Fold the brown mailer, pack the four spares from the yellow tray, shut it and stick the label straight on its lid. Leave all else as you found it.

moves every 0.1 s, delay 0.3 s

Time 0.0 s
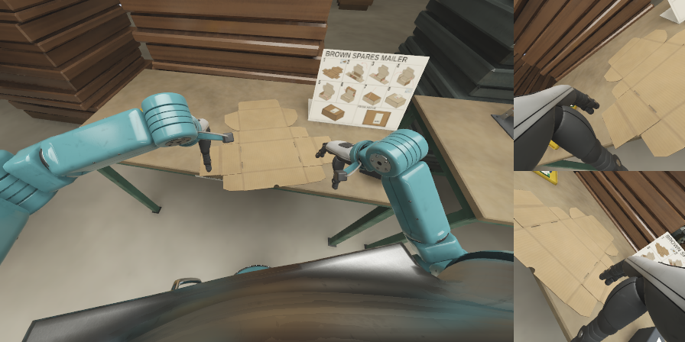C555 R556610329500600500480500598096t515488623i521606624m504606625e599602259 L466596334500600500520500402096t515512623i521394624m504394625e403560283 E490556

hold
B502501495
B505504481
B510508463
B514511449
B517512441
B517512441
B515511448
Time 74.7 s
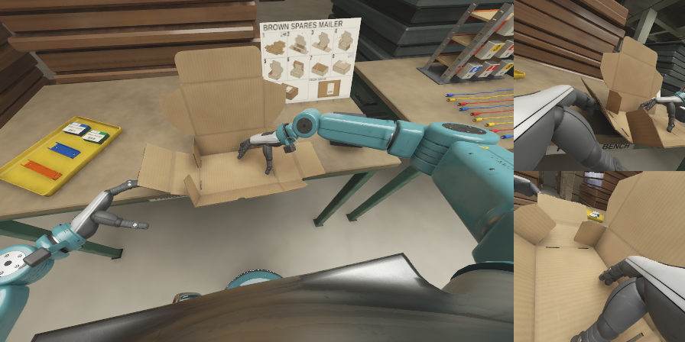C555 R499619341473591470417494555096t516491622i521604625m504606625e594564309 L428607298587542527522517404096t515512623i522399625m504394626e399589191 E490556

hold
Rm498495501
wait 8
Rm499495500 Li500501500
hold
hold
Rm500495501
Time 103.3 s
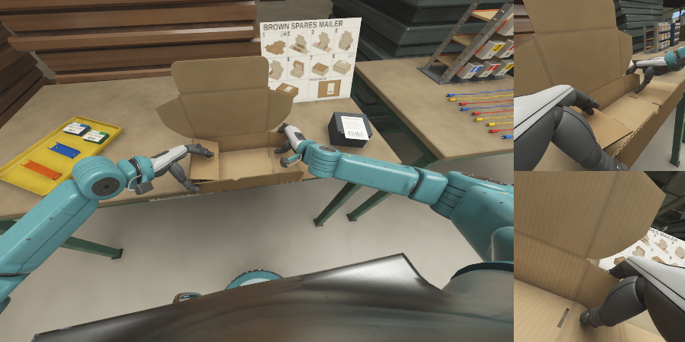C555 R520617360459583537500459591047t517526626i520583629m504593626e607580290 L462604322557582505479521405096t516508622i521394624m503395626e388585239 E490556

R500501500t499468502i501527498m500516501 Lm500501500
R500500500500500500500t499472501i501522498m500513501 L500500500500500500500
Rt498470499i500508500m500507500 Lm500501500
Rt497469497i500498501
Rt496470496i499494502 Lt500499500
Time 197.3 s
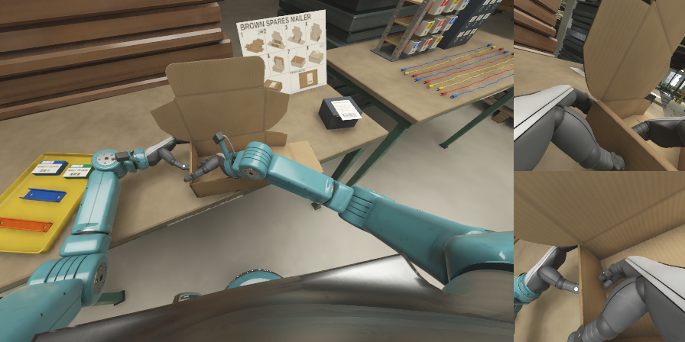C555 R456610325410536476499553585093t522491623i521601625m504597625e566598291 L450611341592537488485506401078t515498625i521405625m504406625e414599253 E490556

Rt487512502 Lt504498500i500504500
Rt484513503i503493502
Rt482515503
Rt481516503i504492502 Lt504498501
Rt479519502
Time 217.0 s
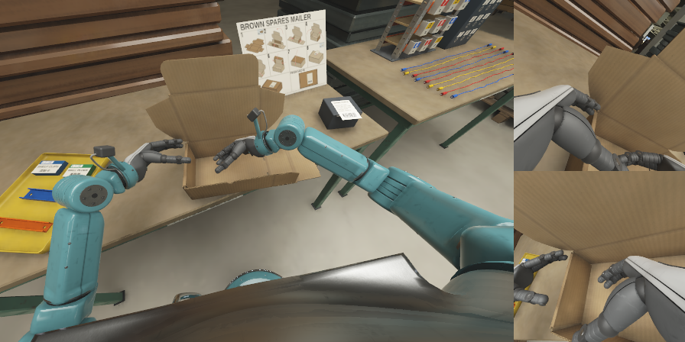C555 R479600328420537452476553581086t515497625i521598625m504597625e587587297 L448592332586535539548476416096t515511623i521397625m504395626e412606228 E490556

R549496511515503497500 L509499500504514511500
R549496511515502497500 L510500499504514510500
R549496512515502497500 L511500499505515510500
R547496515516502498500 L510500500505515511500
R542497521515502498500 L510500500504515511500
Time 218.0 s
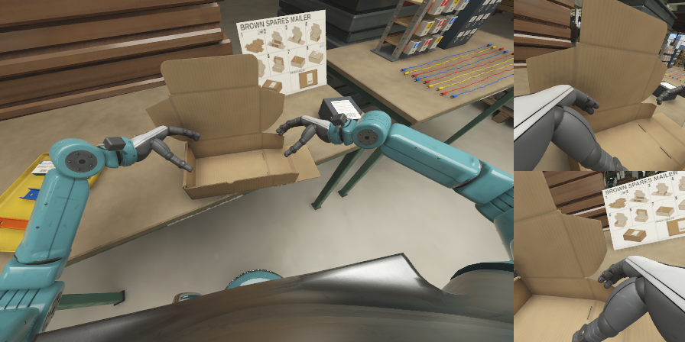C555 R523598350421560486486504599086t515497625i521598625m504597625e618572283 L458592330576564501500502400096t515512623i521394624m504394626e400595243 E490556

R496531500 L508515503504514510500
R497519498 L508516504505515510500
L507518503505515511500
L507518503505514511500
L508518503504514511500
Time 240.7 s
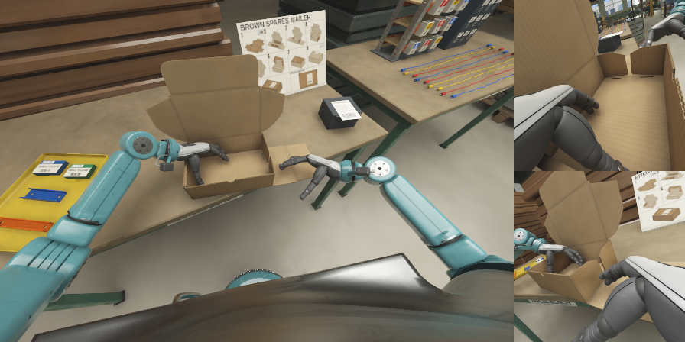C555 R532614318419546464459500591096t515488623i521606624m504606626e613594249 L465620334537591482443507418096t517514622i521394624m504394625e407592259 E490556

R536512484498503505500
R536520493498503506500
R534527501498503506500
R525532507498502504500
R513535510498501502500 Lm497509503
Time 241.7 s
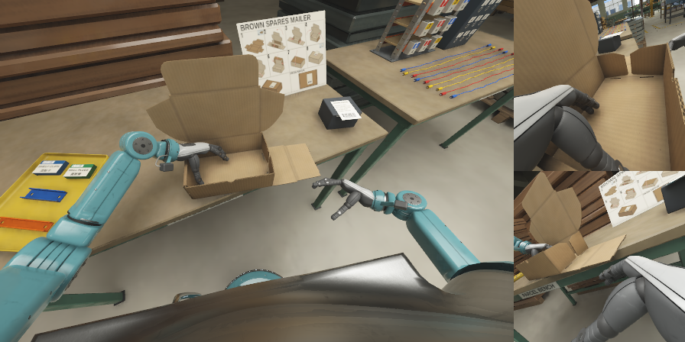C555 R557631317411534470468500595096t515488623i521606624m504606626e609597241 L465620334537591483443507418096t517514622i521394624m504394626e406592259 E490556

R500480501 Lm497509501
R499479502
R497479503501501499500
R496480504501501498500
R496480504500501498500
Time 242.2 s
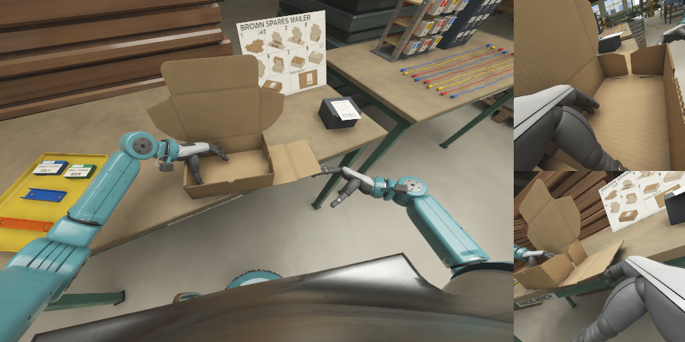C555 R556621320411535470468500595096t515488623i521606624m504606626e612594242 L465620334537591483443507418096t517514622i521394624m504394625e406592259 E490556

R494479505500501497500
R491478506501501496500
R489477506501501495500
R489477506500501494500
R488479507500501494500
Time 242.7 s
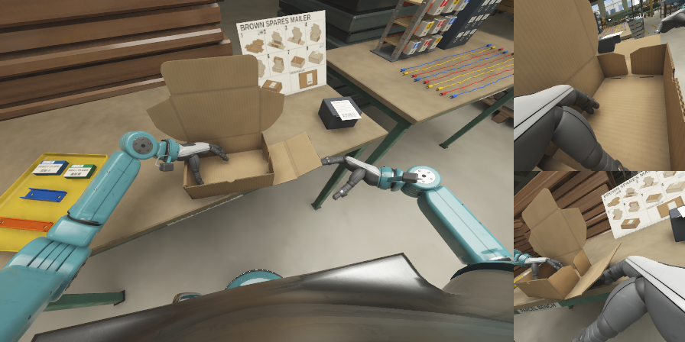C555 R553610322413540472470500595096t515488623i521606624m504606626e617590242 L465620334537591483443507418096t517514622i521394624m504394625e406592259 E490556

R486481507501501494500
R484482507501500493500
R484481507500500493500
R483482507500500493500e511480524
R481484507500499493500
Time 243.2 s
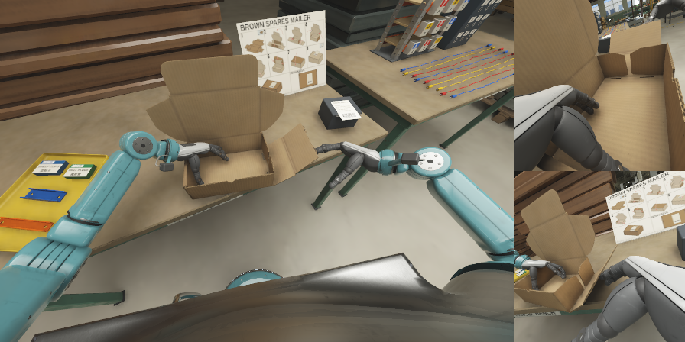C555 R547599325418551474472503596096t515488623i521606624m504606626e623582249 L465620334537591483443507418096t517514622i521394624m504394625e406592259 E490556

R480486507500499493500
R480486507500500493500
R479487506500499493500
R478488506500498492500
R477489506500498492500
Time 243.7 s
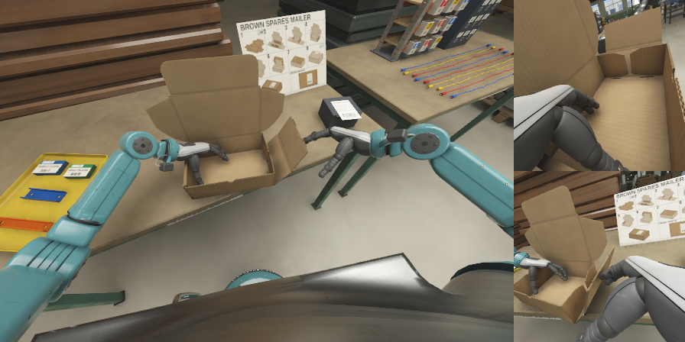C555 R537590327426561474472507596096t515488623i521606624m504606626e627573263 L465620334537591483443507418096t517514622i521394624m504394625e406592259 E490556

R476489506500499492500
R476491506500498492500
R476493506501498492500
R476495505501498492500
R477495505500498492500
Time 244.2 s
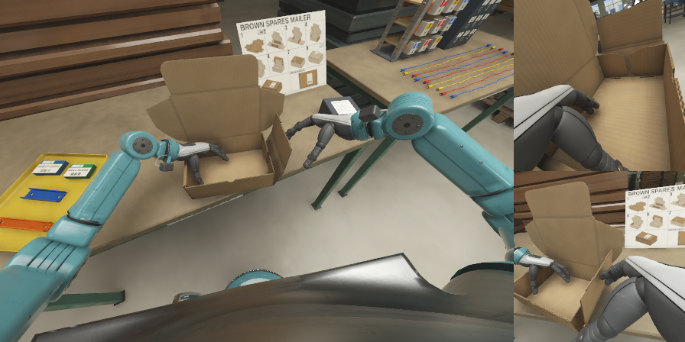C555 R526585329436572472470511595096t515488623i521606624m504606626e619575279 L465620334537591483443507418096t517514622i521394624m504394625e406592259 E490556

R483497504500498494500
Ri501501500
hold
hold
hold
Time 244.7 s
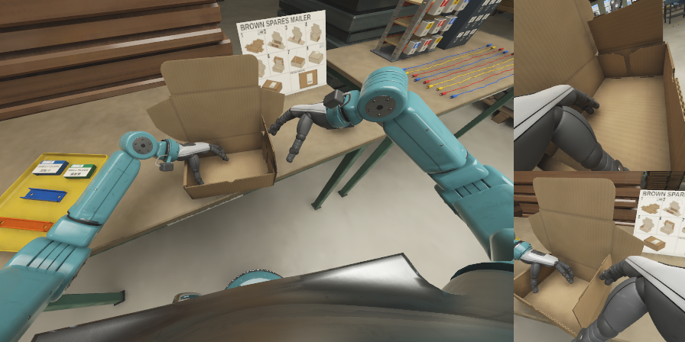C555 R517583331446579471469513594096t515488623i521606624m504606626e608576292 L465620334537591482443507418096t517514622i521394624m504394625e407592259 E490556

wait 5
Ri500499500
hold
hold
Lm498509502
hold
hold
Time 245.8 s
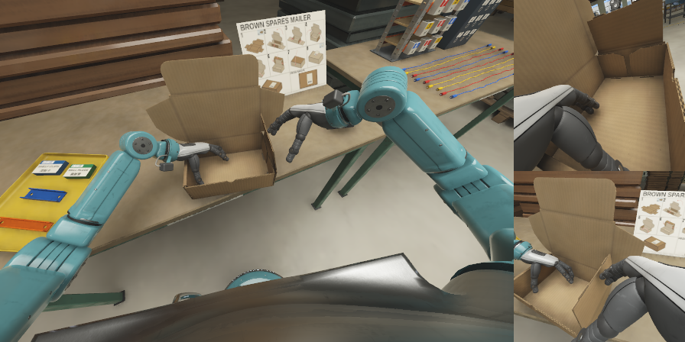C555 R517583330446579471469513594096t515488623i521606624m504606626e608577291 L465620334537591482443507418096t517514622i521394624m504394625e406592259 E490556

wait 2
Ri500499500 Lm497509502
Ri500497501
Ri500496501
Ri500495501
Ri500494502
hold
Ri500495501
Ri500495501
hold
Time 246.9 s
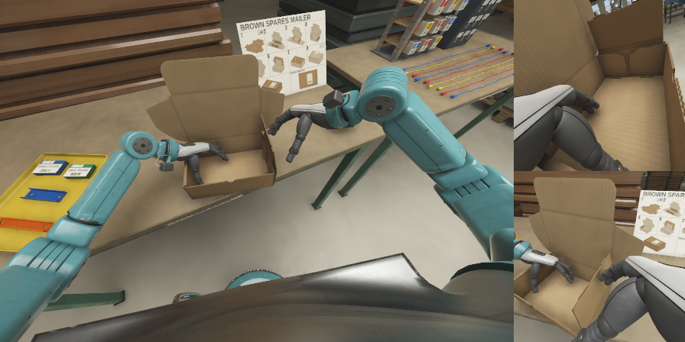C555 R517583330446579471469513594096t515488623i521601625m504606626e608577291 L465620334537591483443507418096t517514622i521394624m504394625e406592259 E490556

Ri500496501
hold
hold
hold
Ri501500500
hold
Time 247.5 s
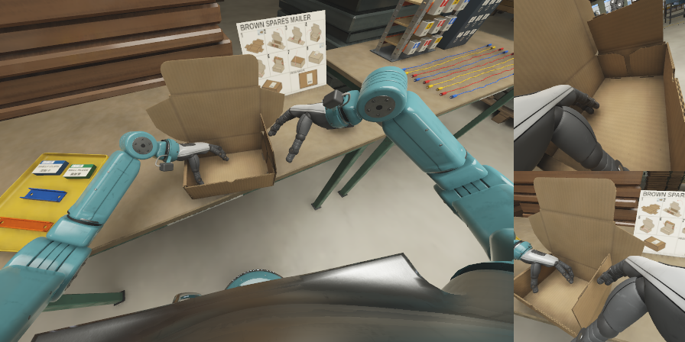C555 R517583330446579471469513594096t515488623i521594627m504606626e608577291 L465620334537591483443507418096t517514622i521394624m504394625e406592259 E490556

Ri501501500
hold
Ri500502500
Ri500502500
Ri500503499
Ri500504499
Ri500505498
Ri500503499
hold
Ri500501500
hold
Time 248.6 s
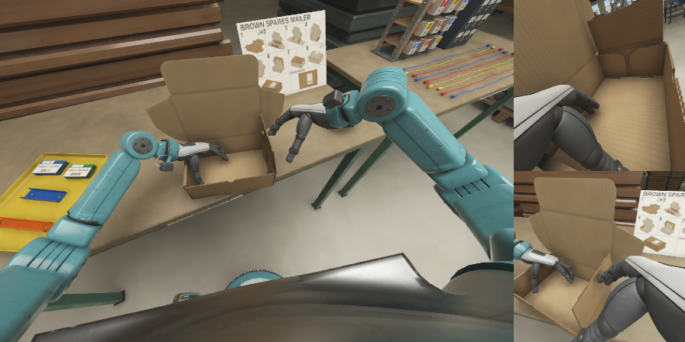C555 R517583330446579471469513594096t515488623i521599626m504606626e608577291 L465620334537591483443507418096t517514622i521394624m504394625e406592259 E490556

Ri500499500
hold
Ri501498500
Ri501498501
Ri501498501
Ri500497501
hold
Lt492493501
Lm496509503
Ri500499500
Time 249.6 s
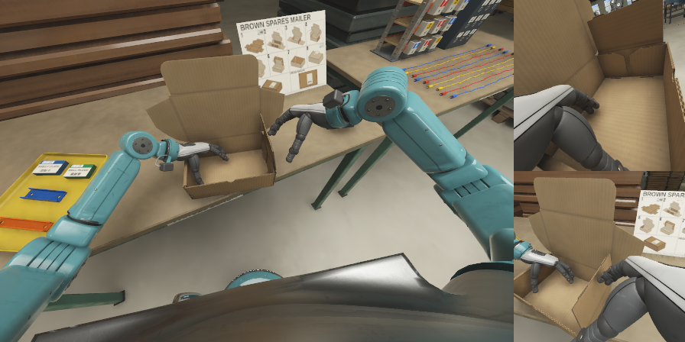C555 R517583330446579471469513594096t515488623i521596626m504606626e608577291 L465620334537591483443507418096t517514622i521394624m504394625e406592259 E490556

hold
Lm497509502
hold
Lm497509501
hold
hold
Lm497508501
hold
Ri500499500
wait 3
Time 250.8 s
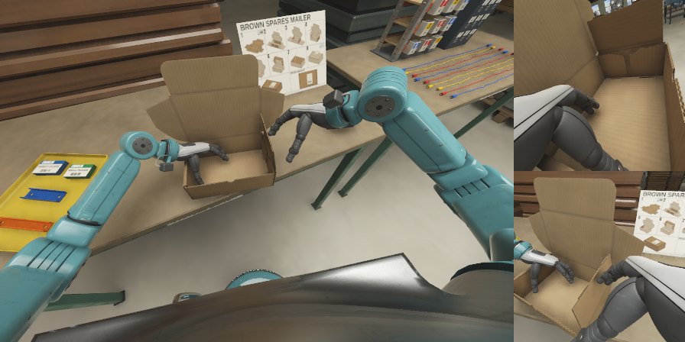C555 R517583330446579471469513594096t515488623i521595626m504606626e608577291 L465620334537591483443507418096t517514622i521394624m504394625e406592259 E490556

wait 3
Ri500499501
Lt493493500
Lm498508501
Ri500499500 Lt493493501
Ri500500499 Lm498508502
Ri500502499 Lt493493501
Ri500501500
hold
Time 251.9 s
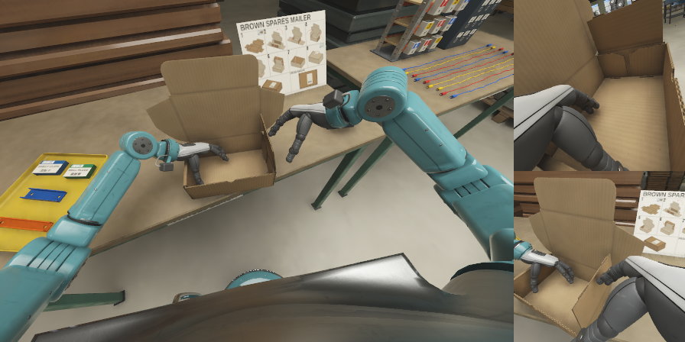C555 R517583330446579471469513594096t515488623i521594627m504606626e608577291 L465620334537591482443507418096t517514621i521394624m504393625e406592259 E490556

hold
Ri501501500
Ri501502499 Lm497509502
Ri501503499
hold
Ri500501500
hold
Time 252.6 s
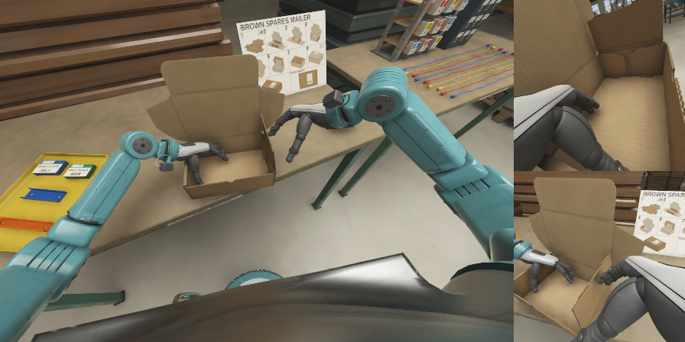C555 R517583330446579471469513594096t515488623i521596627m504606626e608577291 L465620334537591482443507418096t517514622i521394624m504393625e406592259 E490556

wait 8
Lm497510502
hold
hold
hold
hold
hold
hold
hold
R491502502500498495500
R483504502501497491500
R479504503501496489500i500501500 Lm497510502
R480504503501496489500
R482506502501496489500
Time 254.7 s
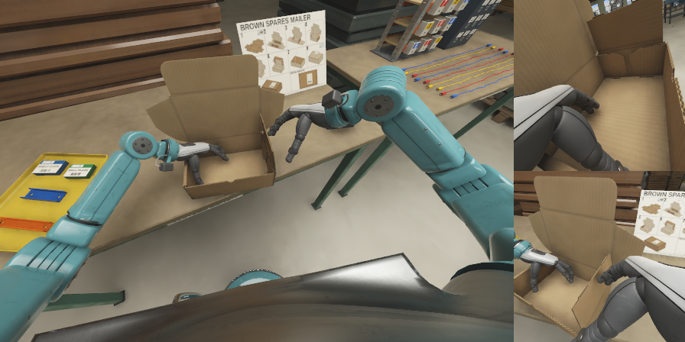C555 R515583330450581470467514593096t515488623i521597626m504606626e604576296 L465620334536591483443507418096t517514622i521394624m504393625e406592259 E490556

R484509502501495488500i501503499
R485511502501495488500
R486512503501495488500i501503499
R489512503502495487500i501501500
R491512502502494486500
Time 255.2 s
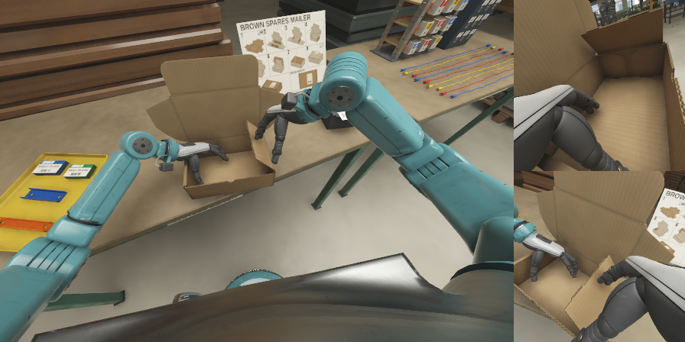C555 R506586331470590469464519591096t515488623i521597626m504606626e590574306 L465620334536591483443507418096t517514622i521394624m504393625e406592259 E490556

R492513502502494486500 Lm497511502
R493514503501494486500
R494513503501494484500i500506499
R496512502501494483500i500507498e479485512
R496512502500494483500e481479512
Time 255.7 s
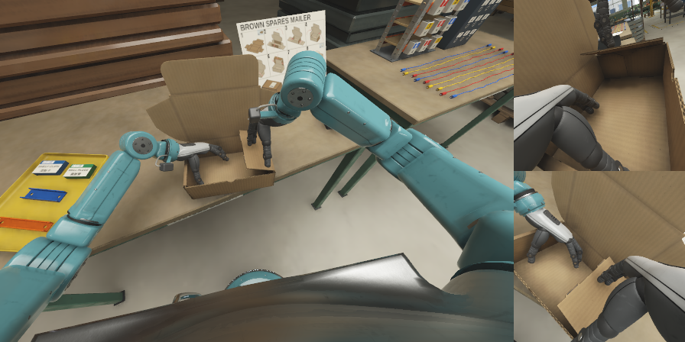C555 R502592331496596472460524588096t515488623i522598626m505605625e578570312 L465620334537591482443507418096t517514622i521394624m504393625e406592259 E490556

R497512503500494483500m499502499e481477511
R499511503499493483500e481475511
R500511503499492483500i500501500e481473510
R501511504499492482500m499503500e480473508
R502511504499492482500e478474506
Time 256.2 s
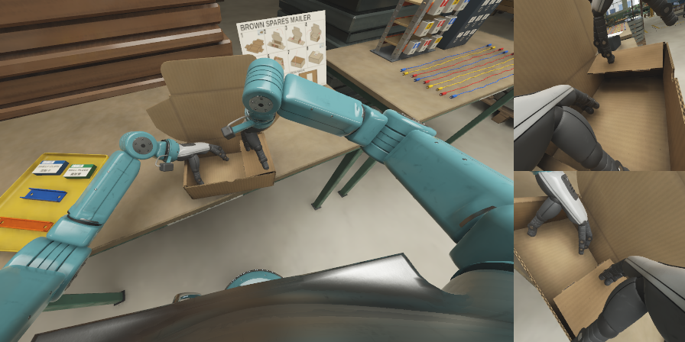C555 R501598332529592475459535584096t515488623i522605624m504605625e568560318 L465620334537591483443507418096t517514622i521394624m504393625e406592259 E490556

R503511504499492483500m498504500e478478504
R503509505499492484500m498505500e478482502
R503509504499492484500e477485500
R503509504499492484500e478491498
R503508504499491485500
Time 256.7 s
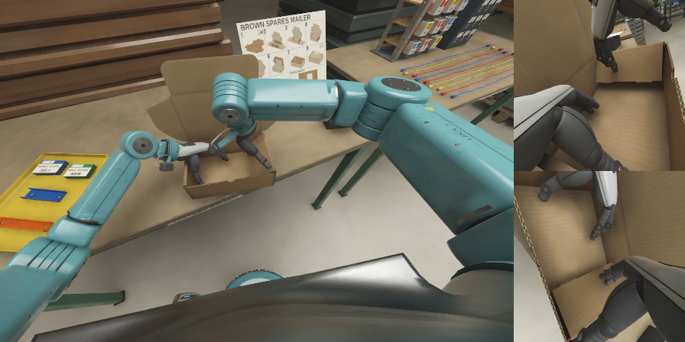C555 R504602333560578482460549578096t515488623i522606624m504605625e556547320 L465619334537591482443507418096t517514622i521394624m504393625e407592259 E490556

R504508503500491486500
R504508503501492487500
R504508503501493487500m500501500
R505509503500495488500
R505510503499497488500m500502501
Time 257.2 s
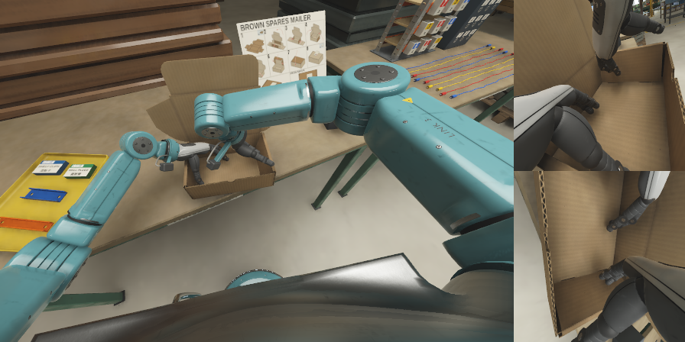C555 R506605335581559494463559572096t515488623i522606624m504608625e545545319 L465620334537591482443507418096t517513622i521394624m504393625e407592259 E490556

R506511503498498488500e487512495 Lm497512503
R508512502498498488500e490517495
R512509502500498489500e498516497 L499516497m497512502
R514505502502497491500 L496516497
R514503503501497494500m500499501 L495517497m497512501
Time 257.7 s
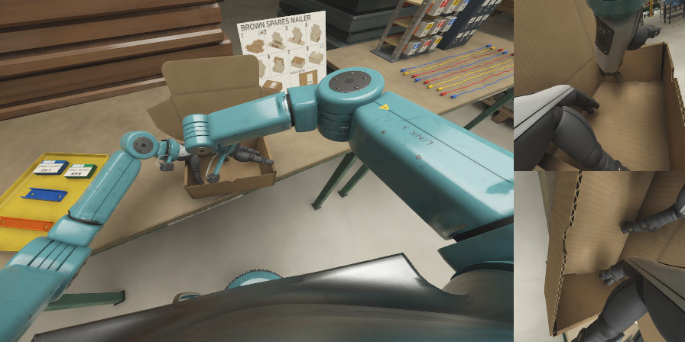C555 R506607336591542505467564569096t515488623i522606624m504607625e538548317 L466620334537591482443507418096t518512622i521394624m504393626e407592260 E490556

R514502504500499495500m500498502e505496502 L494517497
R513501505m499496502e504494502 L493517497t491497500
R514501505m498495503e504494502 L492516496
R515501505500505498500m497493503e506494503 L491516496
R515501505m496492503e506494502 L490516496m496511501
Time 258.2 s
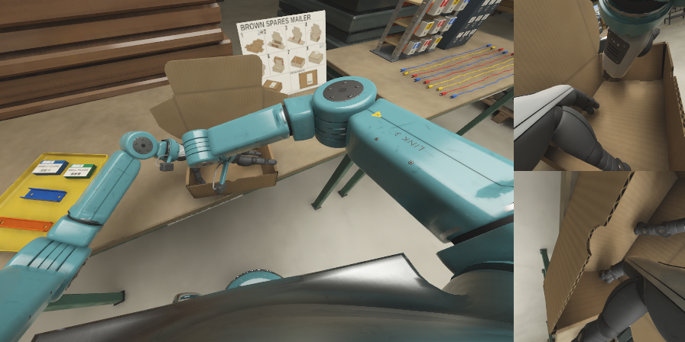C555 R508606336593533516465565568096t515487623i522606624m506612624e538548317 L465619334537591482443507418096t519509622i521394624m504394626e407592259 E490556

Rm496489504
R513502505500506496500m495487504
R513503505m495486504
Rm494484504 Lt489499499
Rm494482505
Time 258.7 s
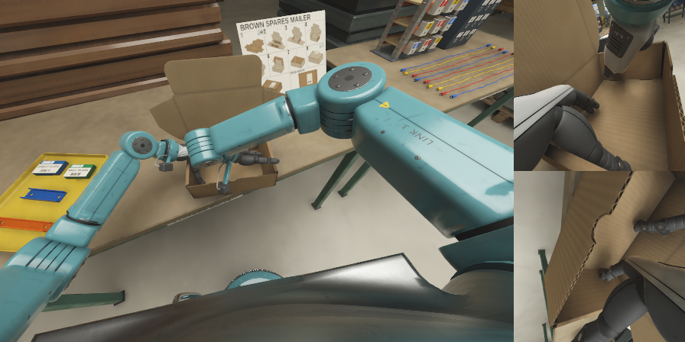C555 R509606336592535518463564567096t515487623i522606624m508614623e540545318 L465620334536592482443506418096t520508623i521394624m505393625e406592259 E490556

Rm494481505 L490516497
Rm493480505
Rm493479504
Rm493479503 Lm495512502
Rm493478503
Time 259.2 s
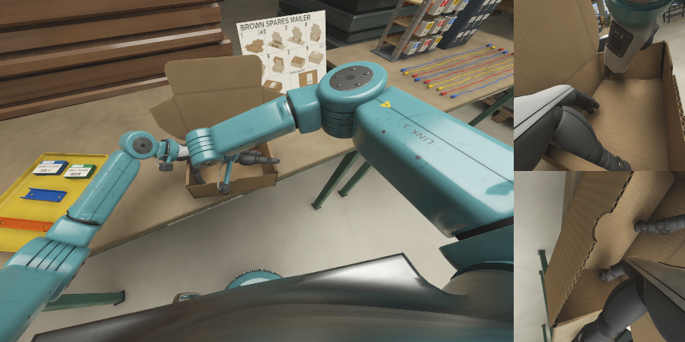C555 R509606336592535517463565566096t515487623i522606624m508612624e540545318 L465620334536592482443506418096t520508623i521394624m505393625e406592259 E490556

hold
hold
hold
Rm496482501 Lt488498500
Lm495510502
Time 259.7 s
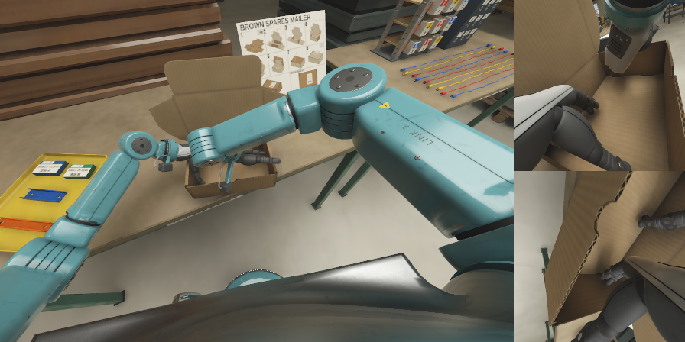C555 R510606336593534516465566567096t515488623i522606624m504607626e540545317 L465620334536592482443507418096t520508623i521394624m505394625e406592259 E490556

hold
Lm495509502
Rm497486502
Rm498487502
Rm498489502 Lm495508502
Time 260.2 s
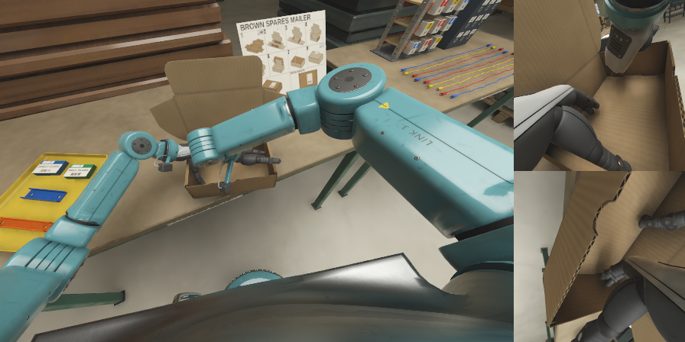C555 R510606336593534516465566567096t515488623i522606624m502603625e540545317 L465620334536592482443507418096t520508624i521394624m504395625e406592259 E490556

Lm494507502
Rm499490502
Rm499491502
Rm499492502 Lm494506502
hold
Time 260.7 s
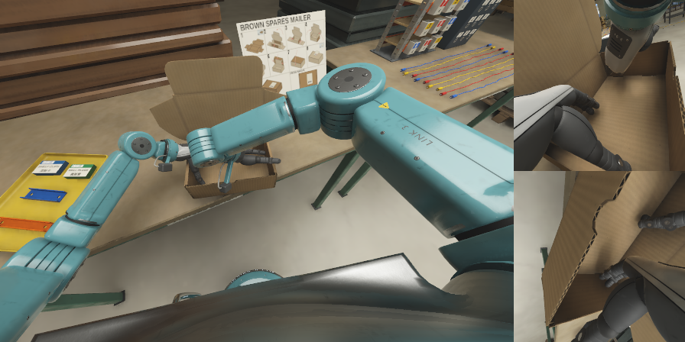C555 R510606336593534516465565567096t515488623i522606624m502602625e540545317 L465619334536591482443507418096t520508624i521394624m504396626e406592259 E490556

Rm499493502 Lm495505501
Rm499494502
Lm495504501
Rm499495502
Rm498495502 Lm495504502
Rm498496502 Lt488499499m495503502
Rm498497502
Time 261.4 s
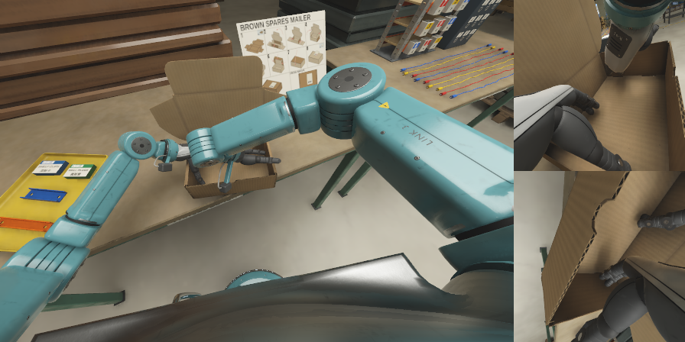C555 R510606336593533516465565568096t515488623i522606624m504604626e540545317 L465619334536591482443507418096t520508624i521394624m504395626e406592259 E490556

hold
Rm498498501 Lm495502501
hold
Rm499498501 Lm495501501
Rm499499501
hold
Rm498500501 Lm495501501
Lm495500501
Rm498500501
Rm498501501
Lm495499501
hold
Rm498502501
hold
Lm495498500
R506503504 Lt489499498
hold
Lm495498501
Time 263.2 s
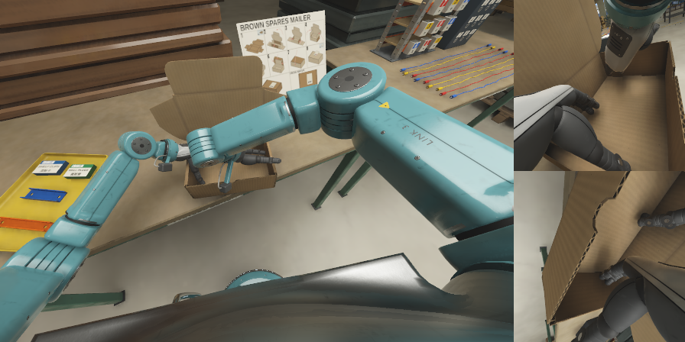C555 R511606336593533516466565568096t515488623i522606624m504608625e540545318 L464619334536592482443507418096t519507624i521394624m504395625e406592259 E490556

Rm498498501 Lt490500499
Rm498497501 Lt491500499
hold
Rm498496501
Lm495498501
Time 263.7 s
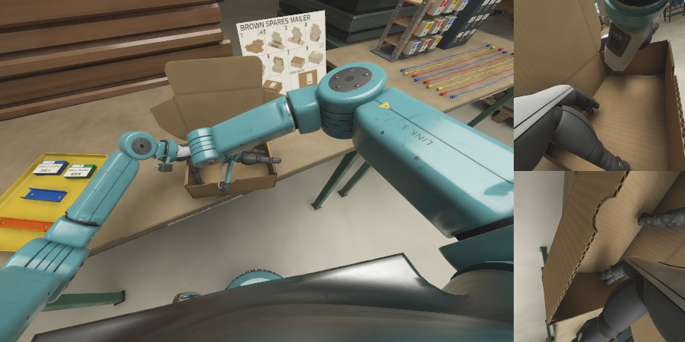C555 R511606336593533516466565568096t515488623i522606624m504609625e540545318 L464620334535592483443506418096t519507623i521394624m504394625e406592259 E490556

Rm498495501 Lt492500499
hold
hold
Rm498494502 Lm495497500
hold
Lt493500499
Rm499493502
hold
Lt493500500
Rm498492503
Lm494497500
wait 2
Rm498492502
Rm499491502
hold
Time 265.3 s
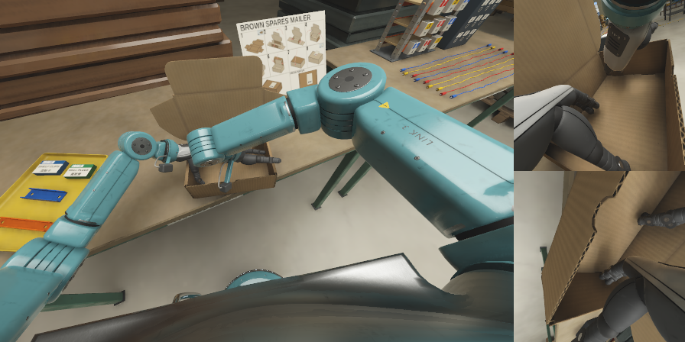C555 R510606336593533516465565568096t515487623i522606624m504608625e540545318 L464620334535592483443506418096t519506623i521394624m504394625e406592259 E490556

Lm494497501
hold
Rm498491502
hold
L492517498
Rm498490501 Lm494496500
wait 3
Rm498490502
Lm494495499
hold
Rm498489503
hold
hold
Lm495498500
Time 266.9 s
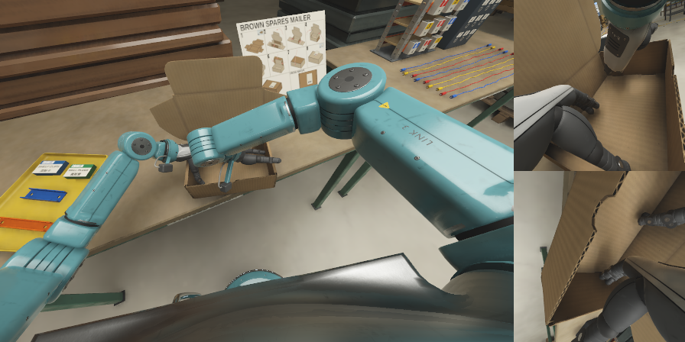C555 R511606336593533515465565568096t515487623i522606624m504607625e540545318 L464620333535592483443506418096t519506623i521394624m504392625e405592259 E490556

Lm496499501
Rm499489502 Lm496500501
Lm497501501
Lm497503501
hold
Rm498489502 Lm498504502
Lm498505502
Lm498506502
Lm498507502
Lm499507502
Lm499508502
Lm499509502
hold
Lm499510502
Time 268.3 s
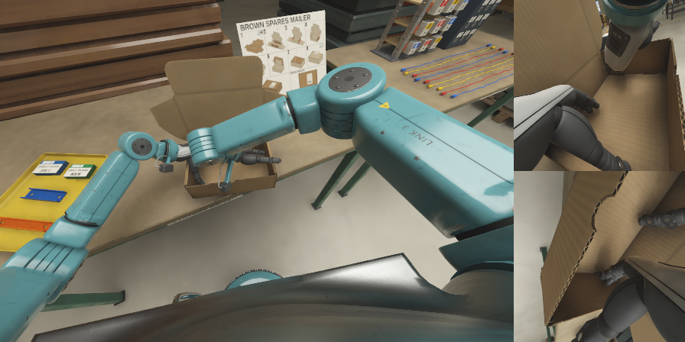C555 R510606336593533516465565568096t515488623i522606624m504606625e540545317 L464620334535592483444506417096t520508623i521394624m504390625e405592258 E490556

hold
Lm499511502
Lm499512502
hold
Lm499513502
hold
Lm499514502
hold
Rm497490502 Lm499514502
hold
Rm497491502
Lm498513502
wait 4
Lm498510503
Rm497492502
hold
hold
Lm498509502
Lm498508502
hold
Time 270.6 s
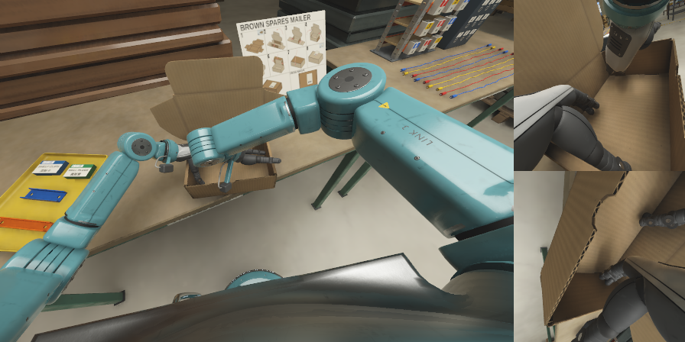C555 R510606336593533515465565567096t515488623i522606624m504606625e540545317 L464620334535592484444507417096t520508623i521394624m504395625e405592258 E490556

hold
Lm498507502
hold
hold
Rm497493502 Lm498506502
hold
hold
Lm498505501
hold
Lm498504501
hold
Lm498504502
hold
hold
Rm497493501
Lm498503502
hold
hold
hold
Lm497502501
hold
Rm496494502
Lm497501502
hold
hold
hold
Lm498500501
hold
Rm497493502
hold
Lm498499501
hold
hold
hold
hold
Lm497498501
hold
hold
Rm498494502
hold
Lm497497501
hold
hold
hold
hold
Lm497496501
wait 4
Lm497495500
hold
hold
Rm497494502
Lm497495501
hold
Lm497494501
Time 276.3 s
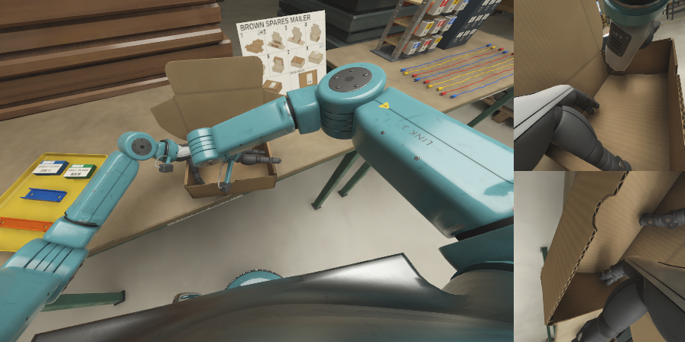C555 R510606336593533515465565567096t515488623i522606624m504606625e540545318 L464620334535592484444507417096t520508623i521394624m504395626e405592258 E490556

hold
Lm497494500
hold
Lm497493500
hold
Lm497497500
Lm497499500
Lm498502501
Lm498504501
Lm498505501
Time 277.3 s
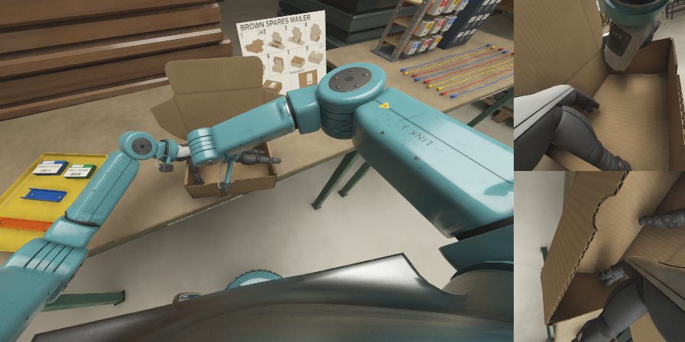C555 R510606336593533515465565567096t515488623i522606624m504606625e540545318 L464620334534592483444505418096t520507623i521394624m504387624e406592259 E490556

Lm498506501
Lm498508502
Lm498509502
Lm499510502
Lm499511502
Lm499513502
Lm499513502
R505504503503504497500 Lm499514503
R502509503509506495500e492516495 L494516497m499514503
R502512504512507496500m497495501e492524494 Lm499514503
R503513505512506499500e497521496 Lm499514502
R505512506511504501500m497500500e500514498 L495516497m499514502
R506512506508504501500m497503501e502511498
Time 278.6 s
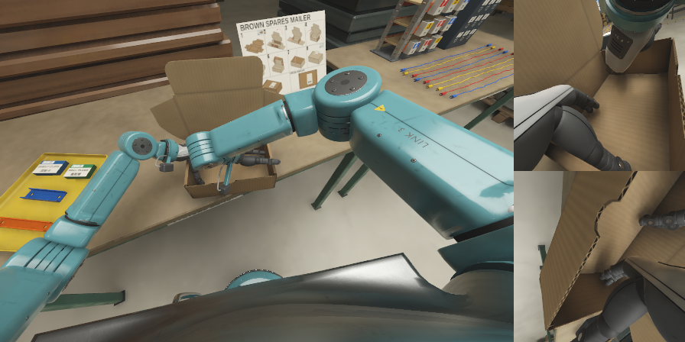C555 R510608336594530516468561573096t515488623i522606624m504603626e537550316 L464620334535592483444506417096t520508623i521394624m504391625e406592259 E490556

R506512505506504500500m497505501e502511498 L496516496
R506512504505503500500t507505503m498506501
R506511504504503501500t511507504m499507501 Lm498511502
Rt515511505m500506500
Rt519514507m500505500 Lm498507502
